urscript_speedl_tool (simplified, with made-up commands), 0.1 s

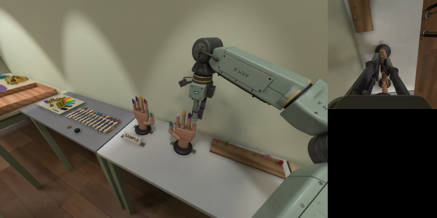R 132 303 421, 0 100 0, -57 0 -82, 14. Base. Camera 1319, 0 54 84, 100 0 0

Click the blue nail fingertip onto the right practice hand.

speedl(in_tool([-0.001, 0.001, 0.019, 0.00, 0.00, -0.05]), a=5)
rq_move(255)
set_base([0.000, 0.000, 0.00])
